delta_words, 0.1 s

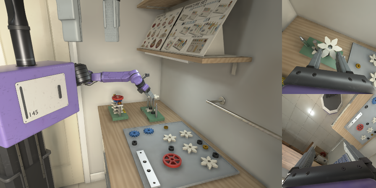R -79 -9 306, 0 100 0, 39 0 92, 94. L 74 392 1190, 56 76 33, 52 0 -86, 46. Base. Camera 572, 0 30 95, 100 -1 0

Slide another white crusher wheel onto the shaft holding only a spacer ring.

R right 0 L down 5 tipaway 0 close 10 B500500500
